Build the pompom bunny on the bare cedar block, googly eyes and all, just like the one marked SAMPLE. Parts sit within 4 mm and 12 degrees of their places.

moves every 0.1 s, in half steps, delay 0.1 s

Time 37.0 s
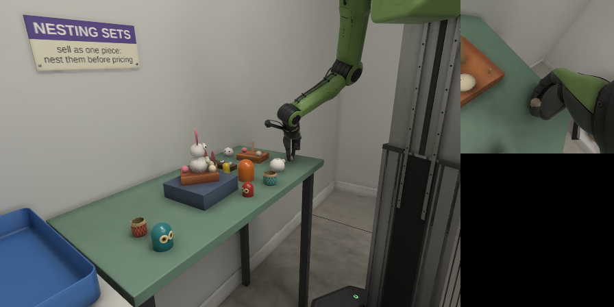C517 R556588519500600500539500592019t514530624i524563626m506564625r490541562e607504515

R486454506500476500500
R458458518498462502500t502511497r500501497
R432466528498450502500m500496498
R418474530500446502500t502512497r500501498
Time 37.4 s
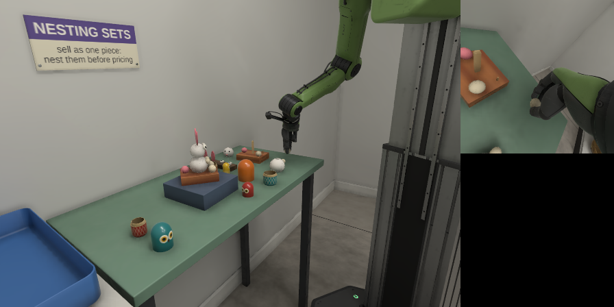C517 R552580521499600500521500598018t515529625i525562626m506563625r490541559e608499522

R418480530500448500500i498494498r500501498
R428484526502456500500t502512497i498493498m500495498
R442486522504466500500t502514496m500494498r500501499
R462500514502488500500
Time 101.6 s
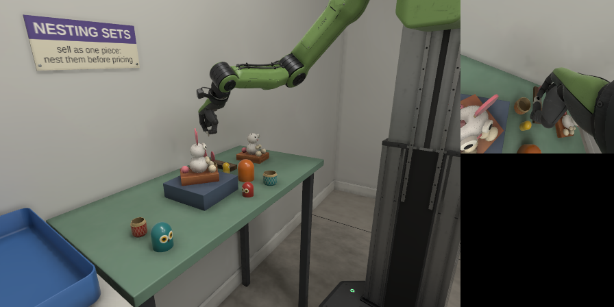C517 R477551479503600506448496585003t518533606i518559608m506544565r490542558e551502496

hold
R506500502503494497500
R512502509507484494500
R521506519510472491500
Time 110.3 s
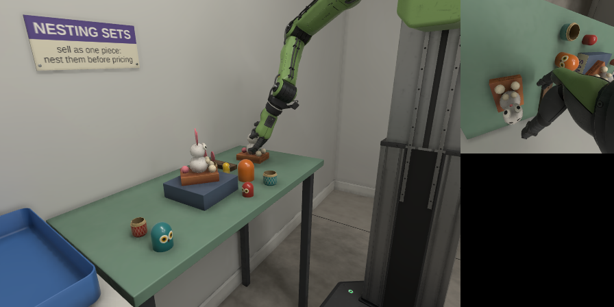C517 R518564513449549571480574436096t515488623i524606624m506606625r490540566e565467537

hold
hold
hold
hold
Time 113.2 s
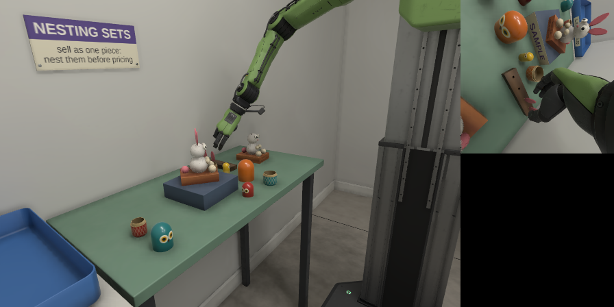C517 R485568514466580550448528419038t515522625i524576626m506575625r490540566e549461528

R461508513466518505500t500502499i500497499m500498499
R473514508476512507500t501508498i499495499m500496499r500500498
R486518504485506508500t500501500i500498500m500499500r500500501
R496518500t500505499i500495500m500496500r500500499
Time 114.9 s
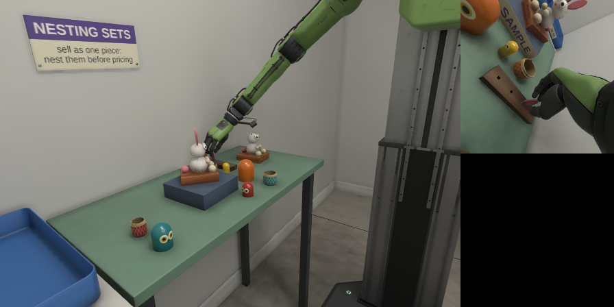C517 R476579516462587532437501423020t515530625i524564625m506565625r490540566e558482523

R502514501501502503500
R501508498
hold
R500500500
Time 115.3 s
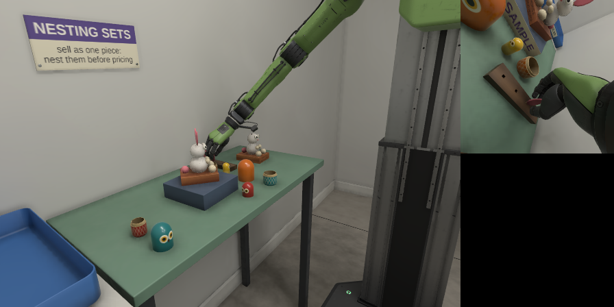C517 R477582516461586532436500423020t515530625i524564625m506565625r490540566e559486521

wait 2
Rt500506500i500495500m500495500
hold
Rt500506500i500495500m500495500
Rt500506500i500495500m500495500
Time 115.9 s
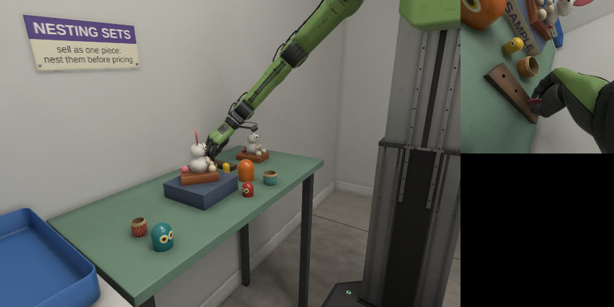C517 R477581516461586532436500423010t515535625i524560625m506560625r490540566e559486521

Rt500505500i500495500m500495500
Rt500505500i500495500m500495500
Ri500494500m500495500
Rt501505498i499498499m500499499
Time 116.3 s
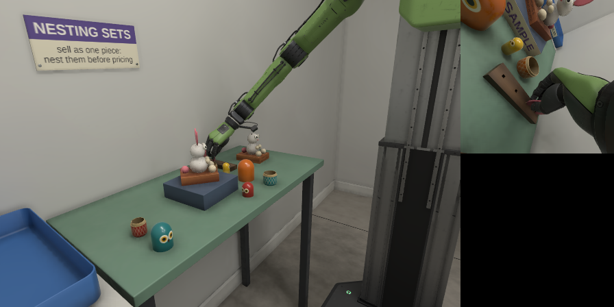C517 R477581516461586532436500423002t515539625i524555626m506555626r490540566e559486521

Rt501512496i499497498m500497498r500501498
Rt502518493i498495497m499495496r500500497
R500494500t502517493i498493497m499493496r500500497
R500484500499498497500t502516494i498492497m499492496r500500497
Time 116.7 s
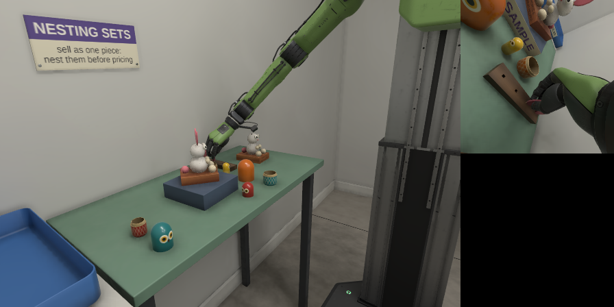C517 R477581516461586532436500423000t515541624i524555625m506555625r490540563e559486521

R499468502501500494500r500500497
R499454502505502491500i499491497r500500497
R504456497510508489500r500500497
R514468491517520493500
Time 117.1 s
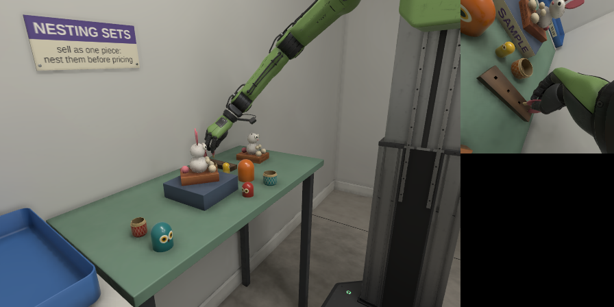C517 R476574516466587535435505424000t515541624i524555625m506555625r490540560e556478525

R522476489522530498500i498492497r500501498
R526476489523534503500
R532474492523536508500
R535472494522540509500r500501499
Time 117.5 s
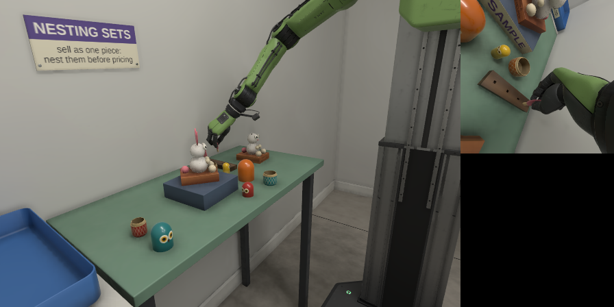C517 R481568515476581554420516442000t515541624i524555625m506555625r490541557e553469528

R537472495520544513500
R537470495518550514500
R539466496518554514500r500501499
R543464496518558514500
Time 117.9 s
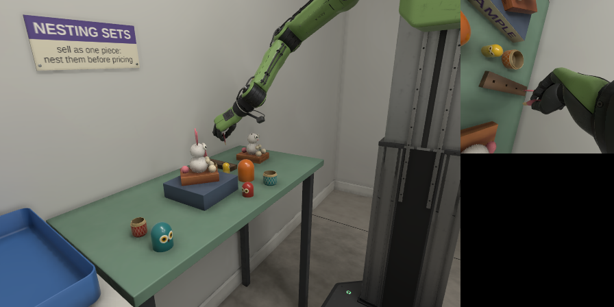C517 R490561514491570571404513475000t515541624i524555626m506555625r490542556e555472527

R547462493516560513500
R548460491514560512500
R545462492514556512500
R539468496511548508500
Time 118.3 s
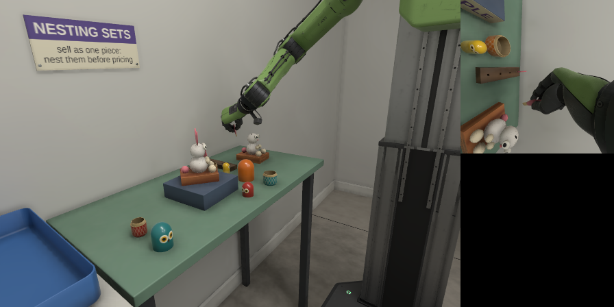C517 R501553512518563576402504520000t515541624i524555625m506555625r490543556e557483522

R529476497511536506500
R521482500507524504500
R513490500505514503500
hold
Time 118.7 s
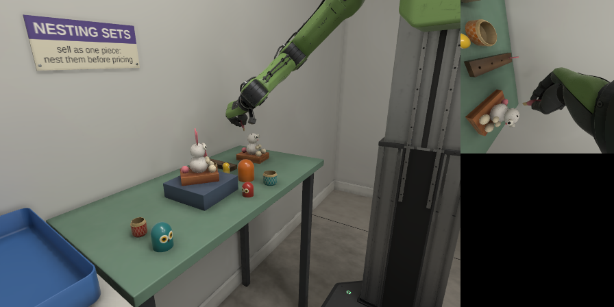C517 R507548511533560573410497543000t515541624i524555625m506555625r490543556e557489518

R500498500
hold
hold
R500500500 B500500497
B500500489
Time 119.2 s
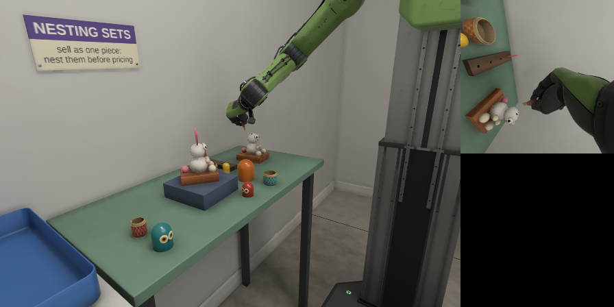C517 R508548511534559573410497544000t515541624i524555625m506555625r490543556e557489517

B500500482
B500500485
hold
hold
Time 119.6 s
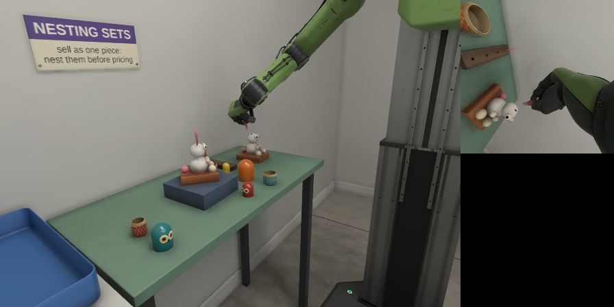C517 R510548517537559572412497547000t515541624i524555625m506555625r490543556e560489520

hold
R505500504501502503500 B500500500
R509502513502506505500
R516506523503508508500
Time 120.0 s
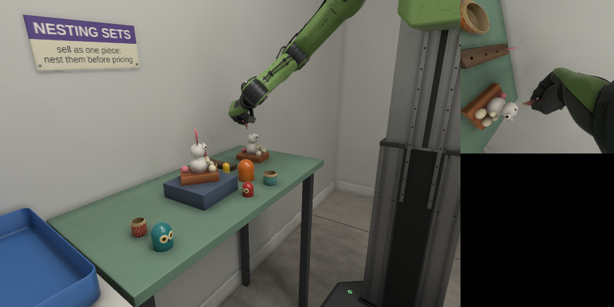C517 R511548517537559572412496548000t515541624i524555626m506555625r490543556e560489521

R519510529505508509500
R516516523501506507500
R510520516
R506518510497502501500
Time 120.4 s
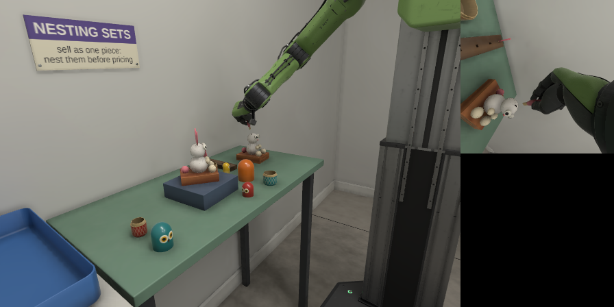C517 R514550522537560571416490553000t515541624i524555625m506555625r490543556e562488523

R502514505
R501506503498500499500
hold
R501500498
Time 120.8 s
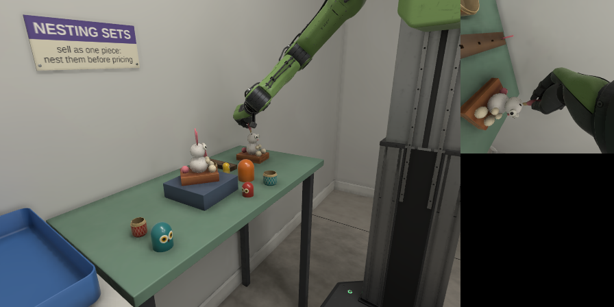C517 R515553524538561570416491553000t515541624i524555625m506555625r490543556e564489523

Rt501516494i498491496m500493497
hold
R501504503
R503508504
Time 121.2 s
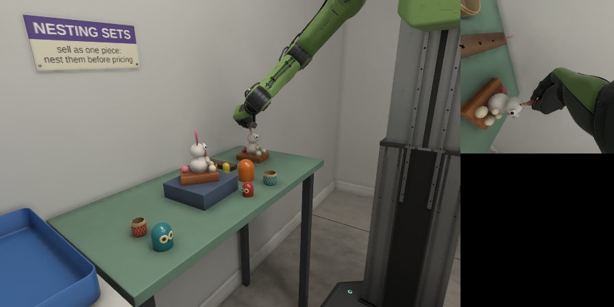C517 R515554524538561570416491553000t514541624i524554625m506555625r490543556e564489523

R505508504
R503508504498500499500
R501508503
R501506503
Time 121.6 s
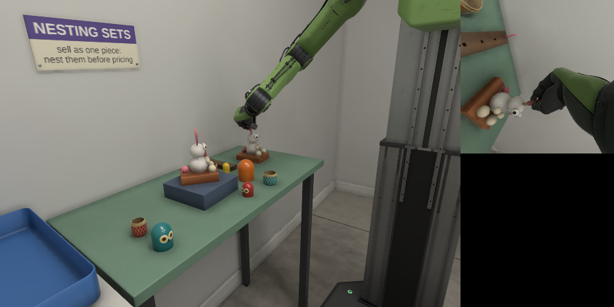C517 R515555525538562569416492553000t514541624i524554625m506555625r490543556e564489523

R503508504
R503510504498500499500
R500500500500500500500
Rt504515494
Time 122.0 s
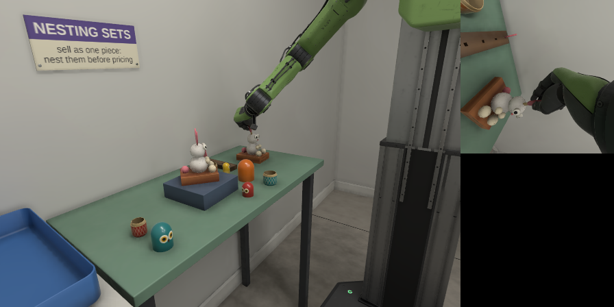C517 R515556525538562569416492554000t513541624i523554625m506555625r490543556e564490523

hold
hold
hold
hold
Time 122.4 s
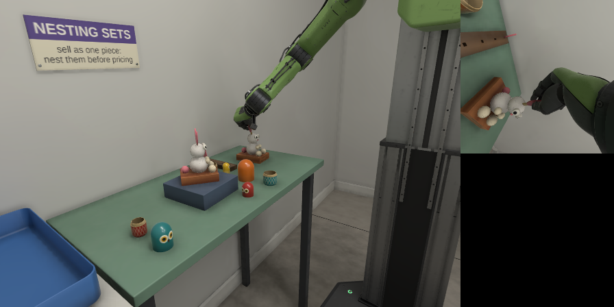C517 R515556525538562569416492554000t514541624i524554625m506555625r490543556e564490523

hold
R498496499
R499492497
R497490496502500501500
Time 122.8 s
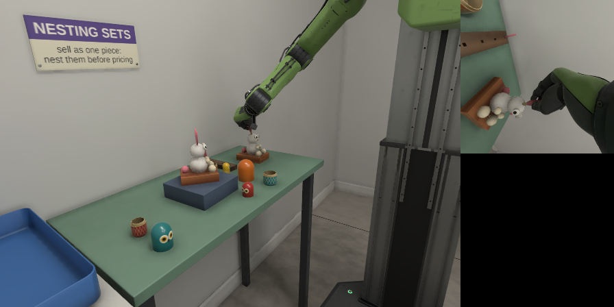C517 R515555525538562569416492553000t514541624i524554625m506555625r490543556e564489523

R499490497
R499494497
hold
hold
hold
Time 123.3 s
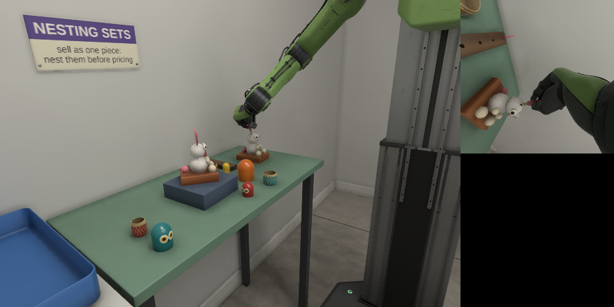C517 R515554524538561570416491553000t514541624i524554625m506555625r490543556e564489523

R502500501
R503502504500504500500
R502506505
R502506505i498493497m499492496
R501506503
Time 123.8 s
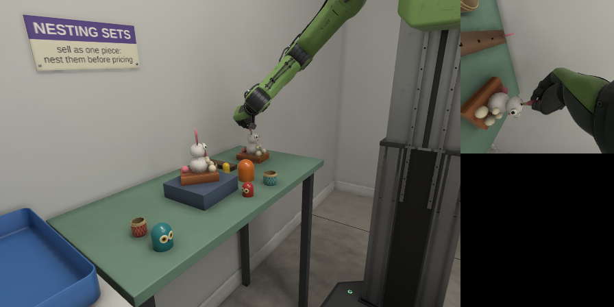C517 R515555525539561569417491555000t514541624i524554625m506555625r490543556e564490522

R503506504
R503508504
R503508504498502499500
R501508503
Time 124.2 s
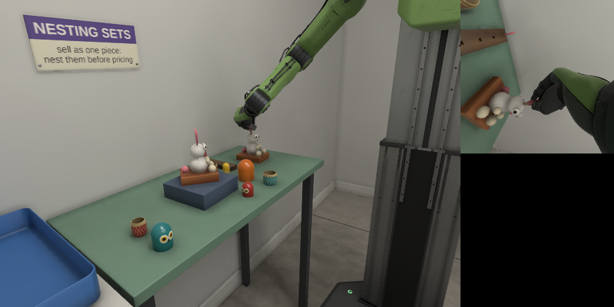C517 R516556526539561569417491555000t514541624i523554625m505555625r490543556e564490522

R501508503
R501506503
hold
R500500500
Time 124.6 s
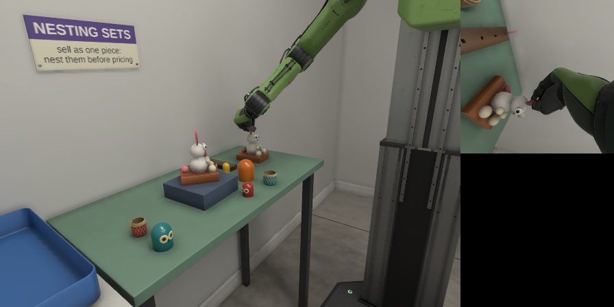C517 R516558527540562568417492556000t514541624i523554625m505555625r490543556e565491522

hold
hold
Rt501508498i499496499m500496498
Rt500501500i500499500m500499500
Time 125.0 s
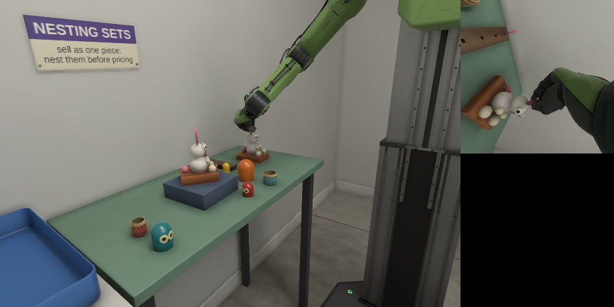C517 R516558527540562568417492556000t514541624i523554625m505555625r490543556e565491522

Rt500499500i500501500m500502500
Rt500498500i500503500m500503500
Rt500497500i500504500m500504500
Rt501493500i500506500m500505500r500499502
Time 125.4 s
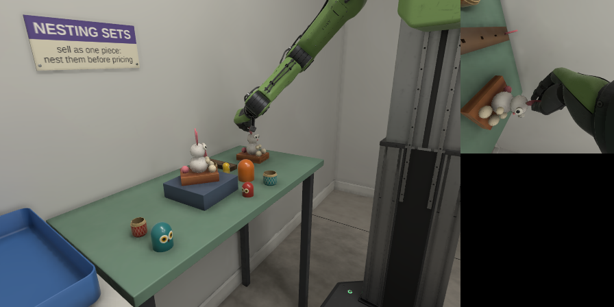C517 R516558527540562568417492556003t514539625i523556625m505557625r490543556e565491522

Rt501494500i500503500m500503500r500498506
Ri500502500m501502500r500498508
Rr500498506
Rr500499504
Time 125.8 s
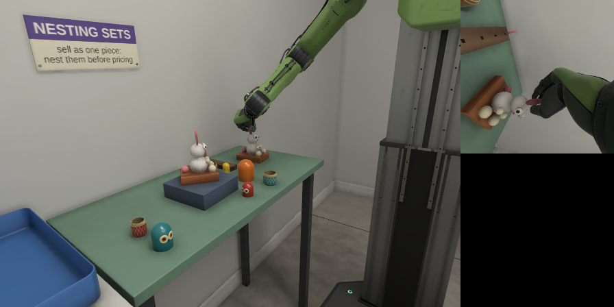C517 R516558527540562568417492556014t515532625i523561625m506561625r490541561e565491522

R499494497
R497486492502500501500i501500500r500500502
R490474489503496499500
R479462483504488497500
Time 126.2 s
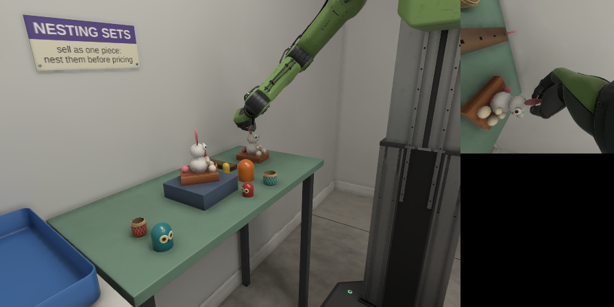C517 R515556526540561568417492556014t515532625i523561625m506562625r490540565e564490522

R462464486502474492500
R444478493498454486500
R430490498498440481500
R428498499499434479500
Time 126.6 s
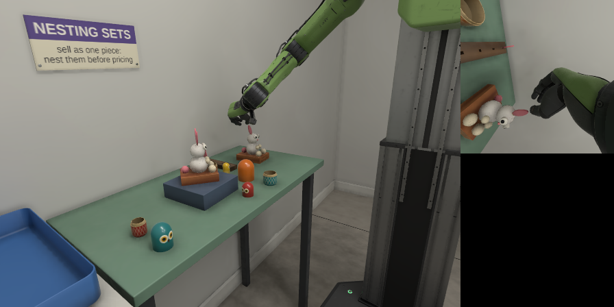C517 R507550524528559576407496537014t515532625i524561625m506562625r490540566e560484525

R428504497499432479500
R429508495499434479500
R434518495496436480500
R439530497492438480500
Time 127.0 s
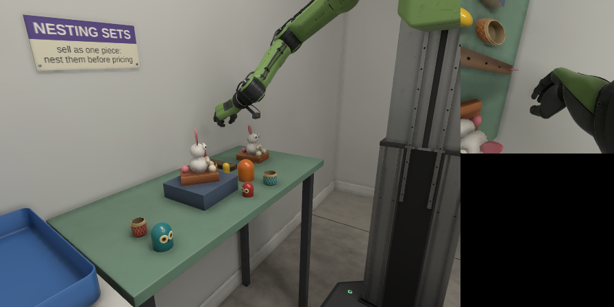C517 R489550523497557582401512488015t515532625i524561625m506562625r490540566e555472529

R445538500486446482500
R452542504481452484500
R458542504477458489500
R466538506475464492500
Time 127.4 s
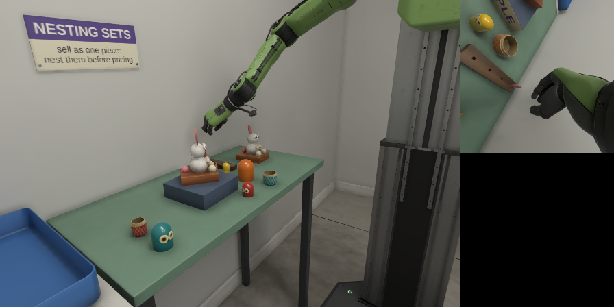C517 R476558523473566570418522448015t515532625i524561625m506562625r490540566e552467529

R473534505475470497500
R481530502475476501500
R487528500480480504500
R491526500484486506500
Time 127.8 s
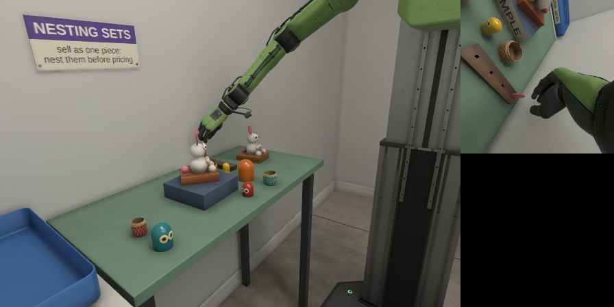C517 R470566523461578550433513427015t515532625i524561625m506562625r490540566e555473528

R496526498488492506500
R499522497495496506500
R499516497
hold
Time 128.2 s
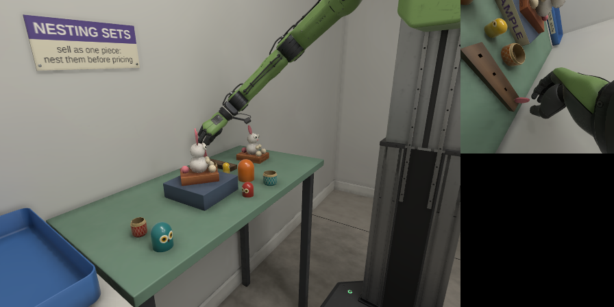C517 R469572523454580540438504421015t515532625i524561625m506562625r490540566e557481525

hold
hold
R498506499499500502500t500497500i500503500m500502500
R498514499498500504500
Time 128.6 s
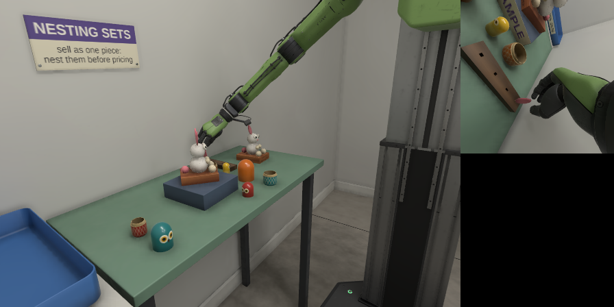C517 R469573523454579540438504421015t515532625i524561625m506562625r490540566e557483524

R498524499500502504500t500498500m500502500
R500530500500502504500
R501530498500502504500
R502524501
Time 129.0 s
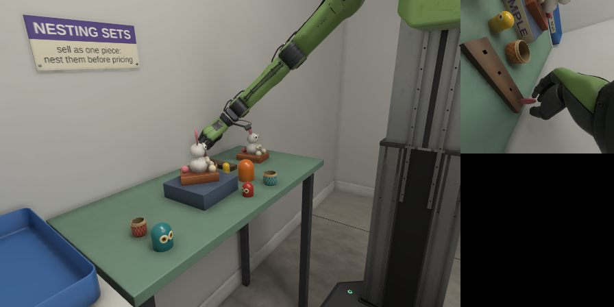C517 R468577523452578540438501422020t515529625i524564625m506564625r490540566e558489519

R502518501501502503500
R502510501
R503504499
hold
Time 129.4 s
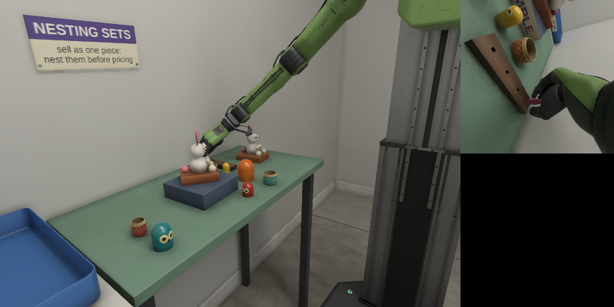C517 R468581523451577541437500423020t515529625i524564625m506564625r490540566e558493515

R500500500
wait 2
Rt500506500i500496500m500496500
Ri500495500m500495500
Rt500506500i500495500m500495500
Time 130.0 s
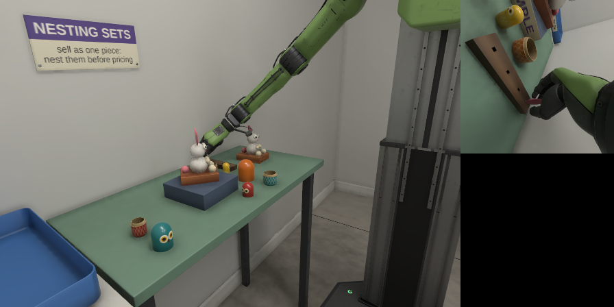C517 R468582523451577541437500423018t515530625i524563625m506563625r490540566e558493515

Rt500506500i500495500m500495500
Rt500505500i500495500m500495500
Rt500505500i500495500m500495500
R500498500t500505500i499494500m500494500
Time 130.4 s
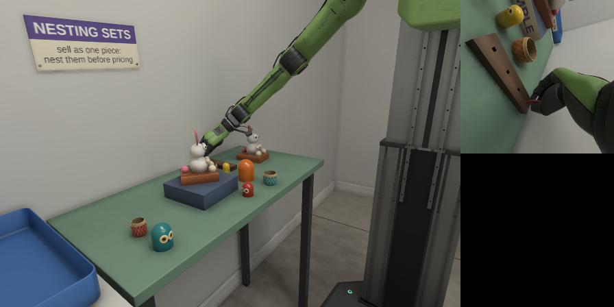C517 R468582523451577541437500423003t515538625i524557626m506557626r490540566e558493515

R500488500t500505498i499498499m500498499
R500476500499498497500t501511496i499496498m499496497r500501498
R502460496499498493500t502517493i498494497m499494496r500500497
R505450489501500489500t502517493i498493497m499493496r500500497
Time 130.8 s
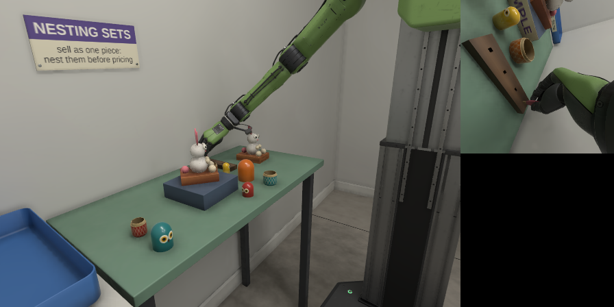C517 R468579523451578540437501422000t515539625i524555626m506555626r490540566e558491518

R515454463502508487500i498492497m500492496r500500497
R529462439504518487500t502516494r500500497
R544468426505526489500r500500497
R555470422505530494500
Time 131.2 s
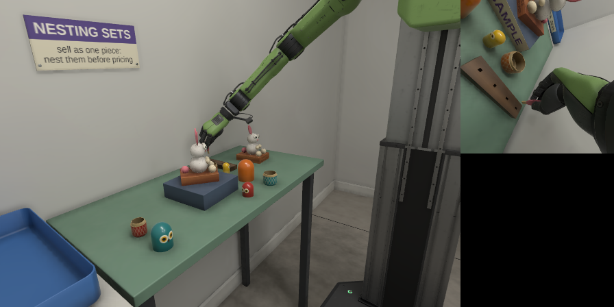C517 R472570516461581544433508426000t515541624i524555625m507555625r490540562e557477527

R561468423503534499500r500501497
R561464423499538502500
R562464426495540502500
R560466425492540503500r500501498
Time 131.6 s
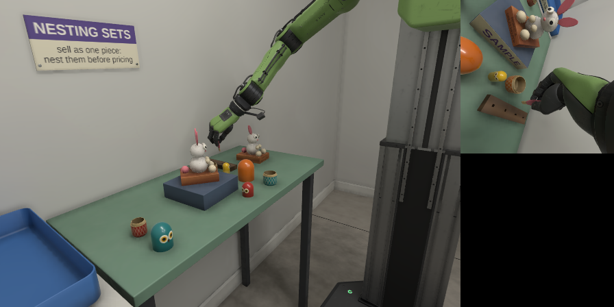C517 R484563499475581553416510446000t515541624i524555625m507555625r490541558e557474529

R559466422486538502500
R559466422482536500500
R558464426480536499500
R553466430480534499500
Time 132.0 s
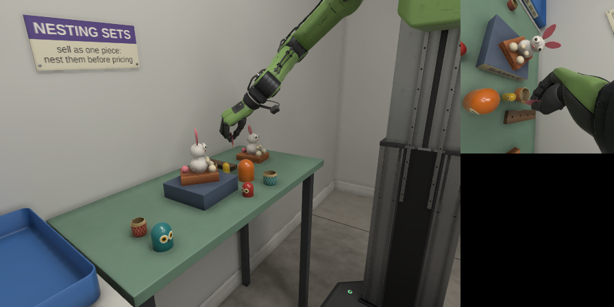C517 R498555482488586550404504471000t515541624i524555625m507555625r490542556e561484525

R547470438481528498500
R538476449483522499500
R526484464487516498500
R517490477492512498500
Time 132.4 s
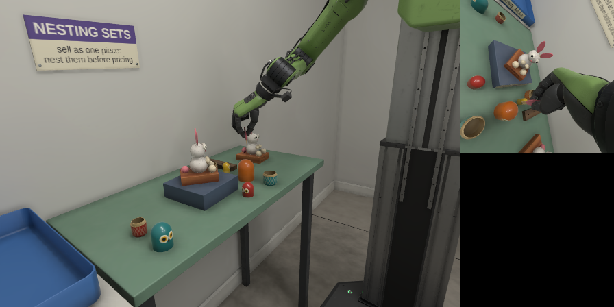C517 R509548468499592538400502492000t515541624i524555625m507555625r490542556e565494519

R510494489
hold
hold
hold
hold
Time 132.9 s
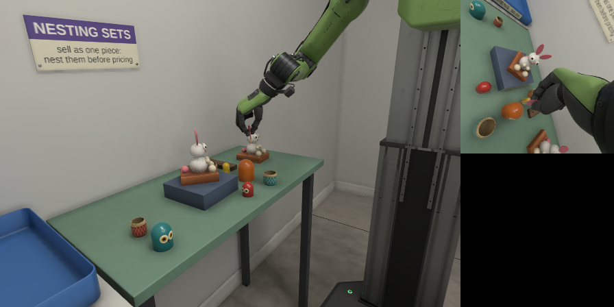C517 R511547465501594535400502498000t515541624i524555625m507555625r490542556e566497517

B500500497
B500500486
B500500470
B500500456
R501500503 B500500444
